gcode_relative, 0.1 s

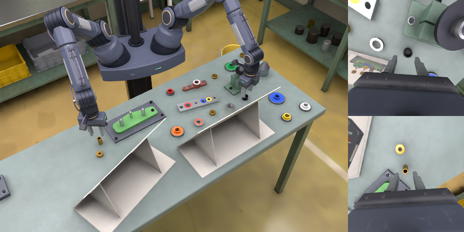R 500 -322 928, 0 0 -100, -38 -92 0, 38. L 482 424 908, 0 0 -100, -47 88 0, 48. Base. Camera 1497 -267 2091, -63 19 -75, 32 95 -3

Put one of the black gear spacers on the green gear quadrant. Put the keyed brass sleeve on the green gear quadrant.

T1 G91 G1 X-0.4 Y1.3 Z-6.8
T2 G91 G1 X-4.8 Y0.3 Z-6.8 A0.0 B0.0 C0.2 S48.4
